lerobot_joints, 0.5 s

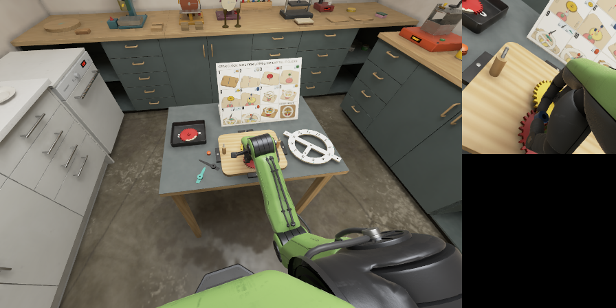R joints 13 6 107 -82 10, 544 -204 65, 3 0 -100, 99 -17 2, 4, tips 18 32 107, 18 58 109, 6 45 63, -11 43 56. Torso joints 771. Base. Camera 122 -21 669, 59 -17 -79, -27 -96 0
{"j1.pos": 12.7, "j2.pos": 6.4, "j3.pos": 107.4, "j4.pos": -82.2, "j5.pos": 10.4, "grip.pos": 4, "thumb_x.pos": 18.3, "thumb_y.pos": 32.5, "thumb_z.pos": 106.8, "index_x.pos": 18.1, "index_y.pos": 58.5, "index_z.pos": 108.7, "middle_x.pos": 6.5, "middle_y.pos": 44.7, "middle_z.pos": 63.0, "ring_x.pos": -10.7, "ring_y.pos": 42.6, "ring_z.pos": 55.8, "t1.pos": 771.3, "forward.pos": 0.0, "left.pos": 0.0, "turn_left.pos": 0.0}

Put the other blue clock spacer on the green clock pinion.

{"j1.pos": 13.5, "j2.pos": 11.7, "j3.pos": 107.1, "j4.pos": -83.8, "j5.pos": 18.3, "grip.pos": 0, "thumb_x.pos": 18.7, "thumb_y.pos": 41.5, "thumb_z.pos": 102.2, "index_x.pos": 20.2, "index_y.pos": 47.8, "index_z.pos": 103.1, "middle_x.pos": 6.5, "middle_y.pos": 44.8, "middle_z.pos": 63.0, "ring_x.pos": -10.8, "ring_y.pos": 42.7, "ring_z.pos": 55.7, "t1.pos": 771.3, "forward.pos": 0.0, "left.pos": 0.0, "turn_left.pos": 0.0}
